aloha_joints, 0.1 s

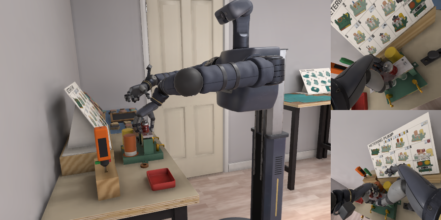R joints 51 78 -56 116 119 -24 34, 509 -196 252, -1 91 -42, 100 1 0, 85, tips 15 -4 125, 24 97 126, 6 97 125, -10 40 66, -21 39 60. L joints 87 11 -98 104 48 -85 97, 507 -55 120, 0 0 -100, -100 1 0, 38, tips 16 -20 125, 21 -73 125, 4 -73 125, -12 -73 122, -28 -70 109. Torso joints 736. Base. Camera 644 990 426, -22 -95 -20, -97 23 -5
[1.524, 0.194, -1.712, 1.809, 0.838, -1.487, 1.686, 0.40, 0.016, -0.020, 0.125, 0.021, -0.073, 0.125, 0.004, -0.073, 0.125, -0.012, -0.073, 0.122, -0.028, -0.070, 0.109, 0.883, 1.361, -0.981, 2.023, 2.072, -0.416, 0.589, 0.89, 0.015, -0.004, 0.125, 0.024, 0.097, 0.126, 0.006, 0.097, 0.125, -0.010, 0.040, 0.066, -0.021, 0.039, 0.060, 0.736, 0.000, 0.000, 0.000]

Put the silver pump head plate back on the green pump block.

[1.515, 0.194, -1.717, 1.807, 0.825, -1.482, 1.690, 0.24, 0.017, -0.050, 0.115, 0.020, -0.056, 0.122, 0.004, -0.064, 0.123, -0.012, -0.070, 0.121, -0.028, -0.070, 0.109, 0.883, 1.362, -0.981, 2.026, 2.072, -0.415, 0.590, 0.89, 0.015, -0.003, 0.124, 0.024, 0.097, 0.125, 0.006, 0.097, 0.125, -0.010, 0.040, 0.066, -0.021, 0.039, 0.060, 0.736, 0.000, 0.000, 0.000]
